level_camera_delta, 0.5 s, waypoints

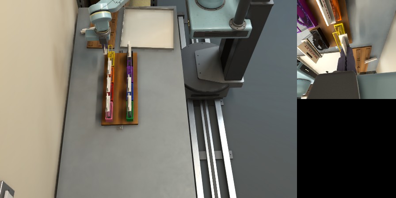R -195 1148 1005, 0 100 0, -100 0 -3, 2. Base. Camera 1281, 0 85 53, 100 0 0

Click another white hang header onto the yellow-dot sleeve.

R519514503501500500498 B500500500
